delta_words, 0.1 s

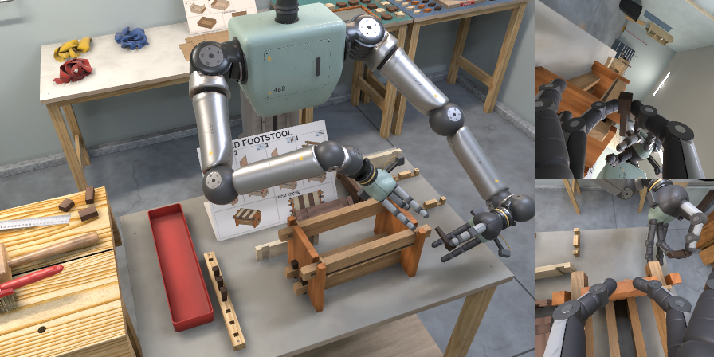R 340 926 975, 71 70 9, 25 -13 -96, 19, tips 0 -19 145, 23 102 129, 0 18 146, -23 101 131. L 458 983 868, -90 12 -43, 9 -89 -44, 10, tips 0 15 144, 23 -78 145, 0 -13 146, -23 -78 145. Base. Camera 1995, -2 65 76, 100 3 0

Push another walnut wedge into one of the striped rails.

R right 0 open 1t500500500i500500500m500500500r500503498 L left 14 down 10 near 8 tipnear 13 cw 3 tipright 6 close 10t500472484i500500500m500542470r500500500 B500500500
